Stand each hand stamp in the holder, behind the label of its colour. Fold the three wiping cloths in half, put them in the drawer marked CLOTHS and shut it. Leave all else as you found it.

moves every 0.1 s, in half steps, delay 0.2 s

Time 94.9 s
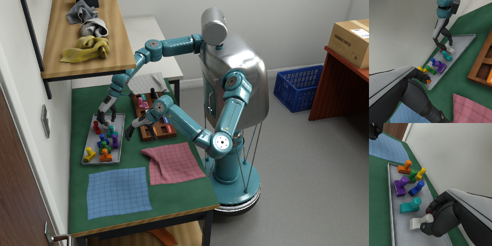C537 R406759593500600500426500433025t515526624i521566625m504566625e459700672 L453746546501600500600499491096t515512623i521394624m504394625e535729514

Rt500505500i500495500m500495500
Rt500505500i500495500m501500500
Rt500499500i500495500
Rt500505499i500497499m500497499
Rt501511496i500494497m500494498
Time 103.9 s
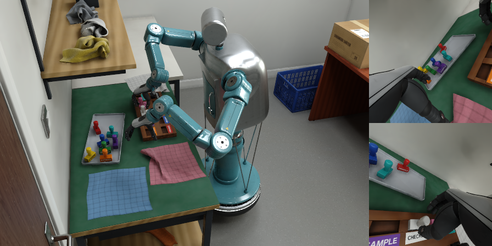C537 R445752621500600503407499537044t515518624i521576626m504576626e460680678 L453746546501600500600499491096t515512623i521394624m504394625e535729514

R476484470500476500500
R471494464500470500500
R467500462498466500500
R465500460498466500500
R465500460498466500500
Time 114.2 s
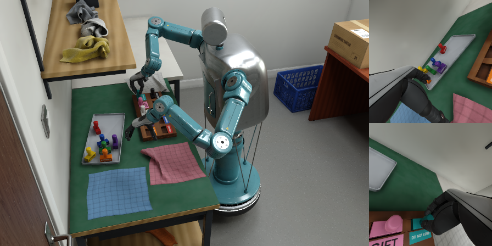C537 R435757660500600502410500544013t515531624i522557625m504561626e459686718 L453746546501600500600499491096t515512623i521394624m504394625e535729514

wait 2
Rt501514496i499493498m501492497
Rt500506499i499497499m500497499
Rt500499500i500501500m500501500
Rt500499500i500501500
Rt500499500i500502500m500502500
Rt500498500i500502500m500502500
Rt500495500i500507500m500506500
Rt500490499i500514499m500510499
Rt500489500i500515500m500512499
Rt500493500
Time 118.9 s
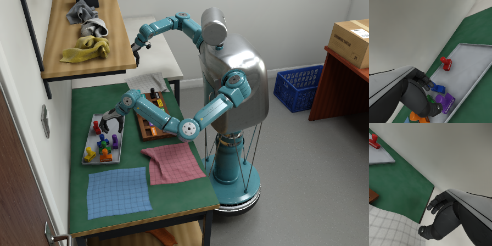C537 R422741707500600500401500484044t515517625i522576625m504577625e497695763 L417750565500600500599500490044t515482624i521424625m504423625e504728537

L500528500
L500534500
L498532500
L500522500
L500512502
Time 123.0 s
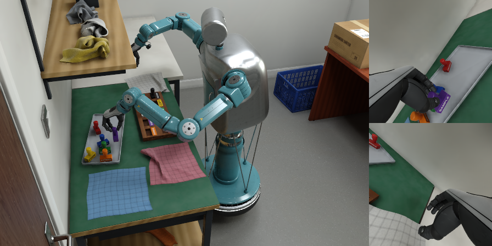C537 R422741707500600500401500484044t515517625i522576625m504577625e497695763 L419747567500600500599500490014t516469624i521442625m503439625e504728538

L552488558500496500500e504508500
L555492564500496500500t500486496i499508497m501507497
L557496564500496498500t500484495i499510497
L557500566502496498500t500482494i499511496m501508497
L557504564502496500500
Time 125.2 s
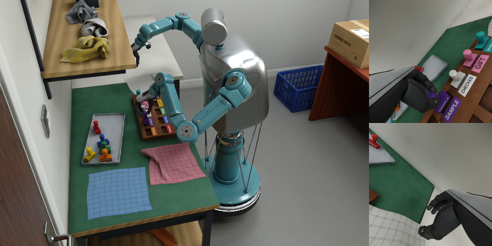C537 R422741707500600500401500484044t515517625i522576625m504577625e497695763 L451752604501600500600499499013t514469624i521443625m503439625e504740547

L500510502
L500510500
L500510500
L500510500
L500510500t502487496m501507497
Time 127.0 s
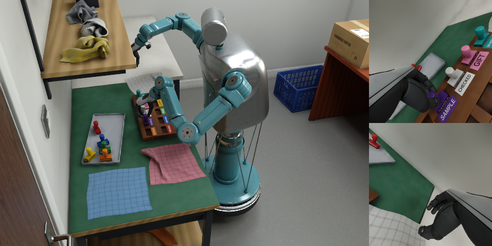C537 R422741707500600500401500484044t515517625i522576625m504577625e497695763 L450757605501600500600499500013t515469624i521443625m504439625e506742547

hold
Lt500501500i500498500m500498500
Lt500502500i500498500m500498500
Lt500504500i500496500m500496500
Lt500510500i500487500m500490500
Lt500512500i500484500m500488500
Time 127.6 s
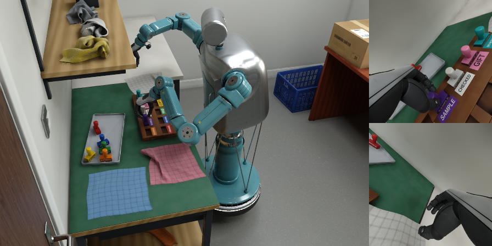C537 R422741707500600500401500484044t515517625i522576625m504577625e497695763 L450757605501600500600499500018t515471624i521441625m504437625e506742547

Lt500508500
Lt500503500
hold
hold
hold
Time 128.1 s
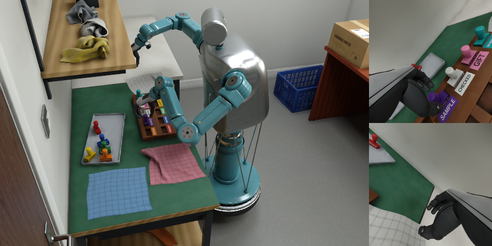C537 R422741707500600500401500484044t515517625i522576625m504577625e497695763 L450757605501600500600499500044t515483624i521424625m504424625e506742547

hold
L500496500
L500486500
L500474500
L498462496
L491456491
L478462478498502502500
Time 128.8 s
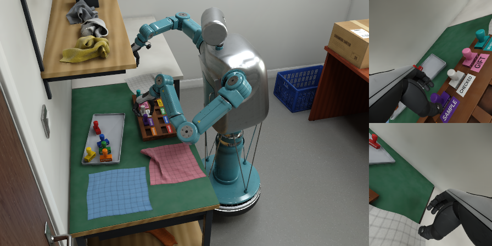C537 R422741707500600500401500484044t515517625i522576625m504577625e497695763 L450753604501600500600499500044t515483624i521424625m504424625e505741548

L465474464
L452486449498504502500
L443494438498506504500
L439498434498506504500
L437500432498506504500
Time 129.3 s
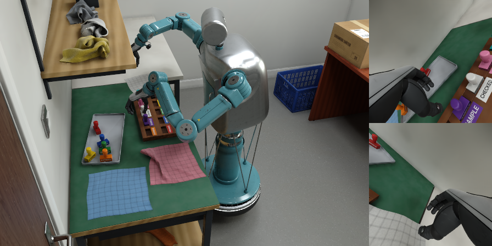C537 R422741707500600500401500484044t515517625i522576625m504577625e497695763 L442746596499600499600501497044t515483624i521424625m504424625e503735545

L437502432498506504500
L437502432498506506500
L437500432498506506500
L437500432498506506500
L439500434498506504500
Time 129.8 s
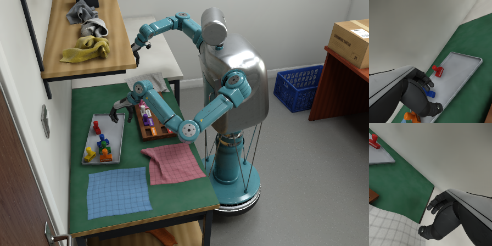C537 R422741707500600500401500484044t515517625i522576625m504577625e497695763 L425746577495600498600504491044t515483624i521424625m504424625e505731539

L439500432498504504500
L437500434498504506500
L437502434498506506500
L437502434498506506500
L439502434498506504500
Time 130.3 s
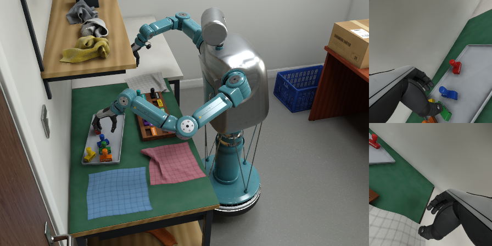C537 R422741707500600500401500484044t515517625i522576625m504577625e497695763 L408746560491600497599508486044t515483624i521424625m504424625e502726539

L444504442498506504500
L452510451498504504500
L467522466498502504500
L481532481
L489540493
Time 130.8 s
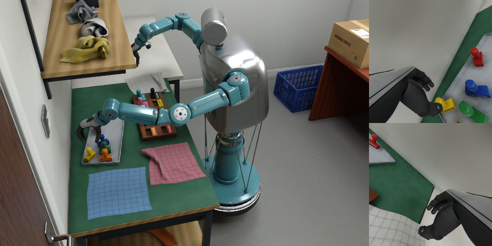C537 R422741707500600500401500484044t515517625i522576625m504577625e497695763 L394748544488599497598511481044t515483624i521424625m504424625e494714546

L496542496
L500536500
L500526500
L500514500
hold
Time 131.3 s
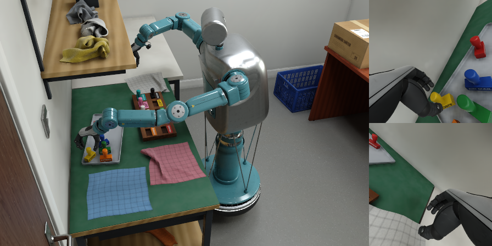C537 R422741707500600500401500484044t515517625i522576625m504577625e497695763 L392757542487599496598512481044t515483624i521424625m504424625e492714550

L500502500
hold
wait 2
Lt500493500i500504500m500505500
hold
Lt500494500i500504501m500505500
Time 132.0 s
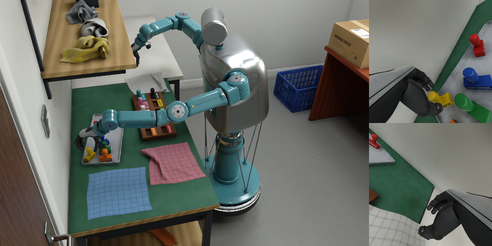C537 R422741707500600500401500484044t515517625i522576625m504577625e497695763 L392759542487599496598512481044t515483624i521424625m504424625e491714551

Lt500495500i500504501m500505500
Lt500496500i500505500m500505500
Lt500496500i500507500m500505500
Lt500496500i500507500m500505500
Lt500495500i500506500m500505500
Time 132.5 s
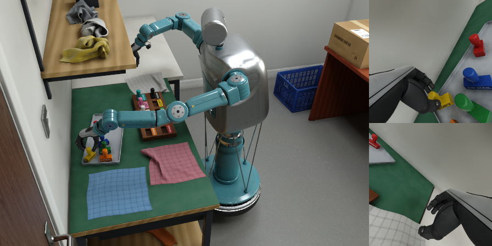C537 R422741707500600500401500484044t515517625i522576625m504577625e497695763 L392759542487599496598512481028t515474625i521430626m504432625e491714551

Li500507500m500505500
Lt500496500i500507500m500506500
Lt499500500i500507500m500500499
Lt500494498i499503498m500502498
Lt501486496i499506497m500504498
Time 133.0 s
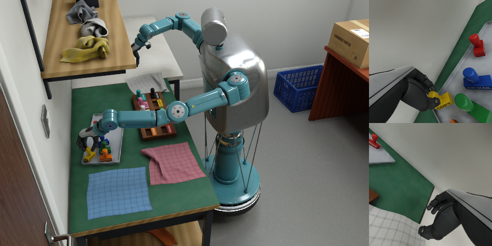C537 R422741707500600500401500484044t515517625i522576625m504577625e497695763 L392758542487599496598512481016t515470625i521440626m504438626e491714551

Lt502483495i499507497
Li500508497
Lt501486496m501506498
Li499509497
hold
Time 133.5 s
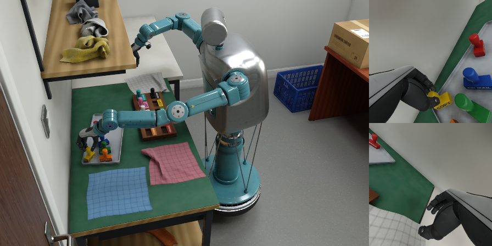C537 R422741707500600500401500484044t515517625i522576625m504577625e497695763 L392759542487599496598512481014t516468624i521441626m504438626e491714551

hold
L500498500
L500496500
L500484500
L500470500
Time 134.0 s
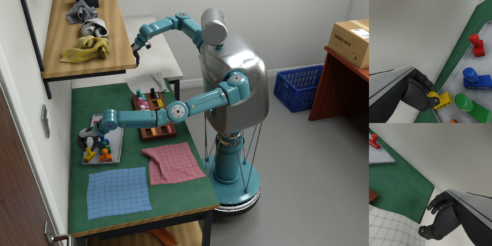C537 R422741707500600500401500484044t515517625i522576625m504577625e497695763 L392758542487599496598512481014t515468624i521441625m504438625e491714551

L500454500
L500444500
L502438502
L505438510
L516450523500496500500
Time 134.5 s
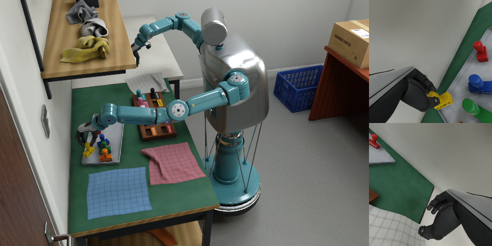C537 R422741707500600500401500484044t515517625i522576625m504577625e497695763 L392750542487599496598512481014t515468624i521441625m504438625e491711549

L527464538500492500500e521524462
L538480555500488500500t501485495m500506498e525536464
L545490569502486500500t501483494i500510496m500507497e524540472
L548494577502486500500t502481494i499511496e519540485
L550496577500486498500t502481493i499512495m500508497
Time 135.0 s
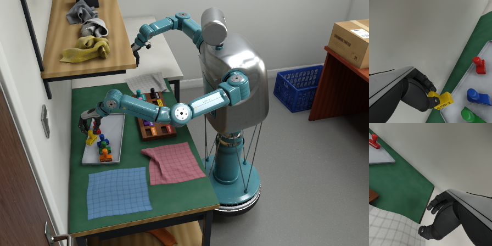C537 R422741706500600500401500484044t515517625i522576625m504577625e497695763 L397738550487599495598512487014t515468624i521441625m504438625e495714543

L550494577500484498500
L550494579502484500500
L550494579502486500500
L550496577500486498500
L550496577500484500500
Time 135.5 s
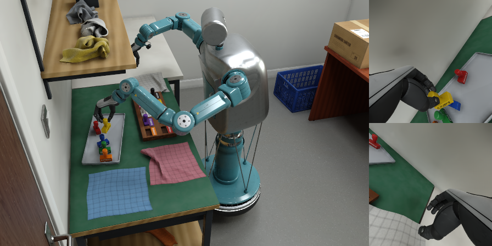C537 R422741707500600500401500484044t515517625i522576625m504577625e497695763 L410736570488599494599512501013t516468624i521441625m503438625e498722542

L550496577500484500500
L550498577500486498500
L550496577500486498500e480490534
L550500579500484500500e478470526
L550502577500484500500t501483494i500510496m501507497e476458524
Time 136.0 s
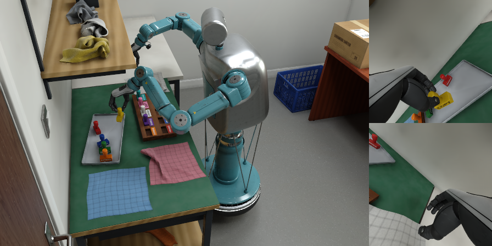C537 R422741707500600500401500484044t515517625i522576625m504577625e497695763 L424736590489599492598512514013t516468624i521441625m503438625e496726549

L550504577502484498500t501481493i499511496e476452530
L550504575502484498500i499511496e475448538
L550502577500486500500e475446546
L550504577500486500500e476448556
L548504577502484498500e480444562
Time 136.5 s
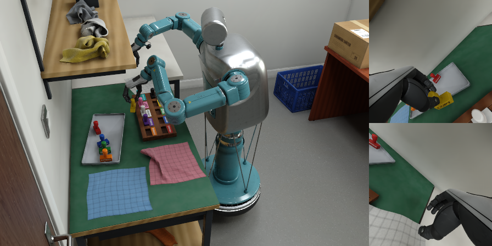C537 R422740707500600500401500484044t515517625i522576625m504577625e497695763 L437736611490599491595512529013t516468624i521441625m504438625e489715557

L550504575502484498500e485434565
L550502577500484500500e489430573
L550504575500484500500e496438581
L547506573502486498500e502452580
L543510565502486500500e508464576
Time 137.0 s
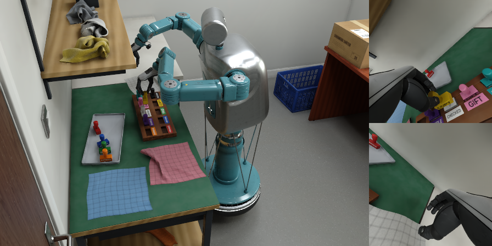C537 R422741707500600500401500484044t515517625i522576625m504577625e497695763 L450737631491599489590512542013t516468624i521441625m504438625e485699574

L532522550500490500500e506490560
L521532535500494500500e505510540
L511542517t500484495i500510497e501522520
L504544506t500487496i500508498m500506498
L500538500
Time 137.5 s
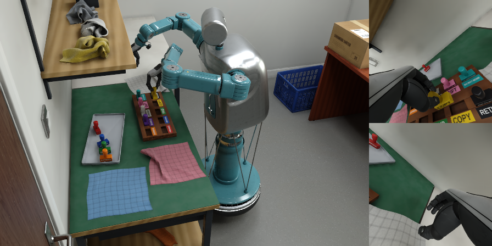C537 R422741707500600500401500484044t515517625i522576625m504577625e497695763 L460742646493599488585512551013t516468624i521441625m504438625e486693592

L500528500
L500516500
L500508500
hold
hold
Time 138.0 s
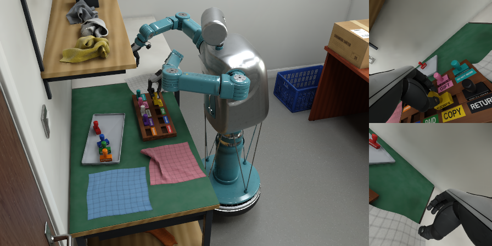C537 R422741707500600500401500484044t515517625i522576625m504577625e497695763 L461751647493599489585512551013t515468624i522441626m503438626e486698593

hold
L500500500
L500500502
L498502506500502498500
L497504508500506498500
L499506508
L500506504
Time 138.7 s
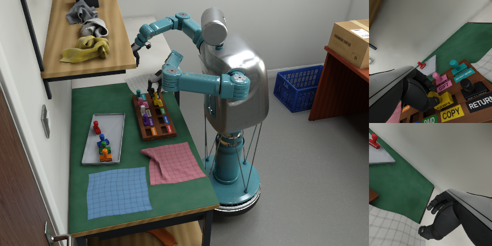C537 R422741707500600500401500484044t515517625i522576625m504577625e497695763 L460751647494599489586511550013t515468624i522441626m503438626e486698593

L500508502500502500500
L498510500
L500510500
L500510500
L500510500
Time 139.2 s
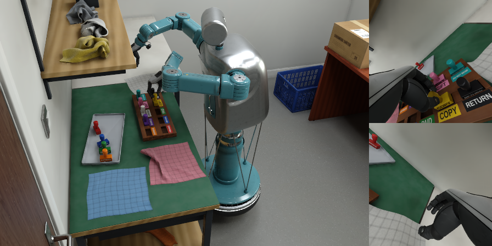C537 R422741707500600500401500484044t515517625i522576625m504577625e497695763 L460754648494599489587511548013t515468624i522441626m503438626e486699593

L500510500
L500510500
L500510500
L500510500
L500508500
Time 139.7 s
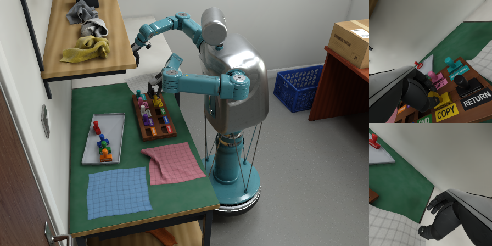C537 R422741707500600500401500484044t515517625i522576625m504577625e497695763 L460756648493599489587511548013t515468624i522441626m503438626e486701594

L500500500t500485495i499509496m501507497
Lt500484495i499510496m501508497
hold
hold
hold
hold
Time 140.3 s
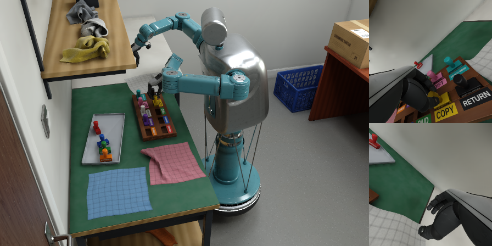C537 R422741707500600500401500484044t515517625i522576625m504577625e497695763 L460757648493599489587511548013t515468624i522442625m504438625e486701594

Lt501486496i499508497m501506497
Lt500494499i499503499m500503499
Lt500501500i500499500m500499500
Li500499500
Lt500501500i500498500m500498500
Lt500502500i500498500m500498500
Lt500504500i500495500m500495500
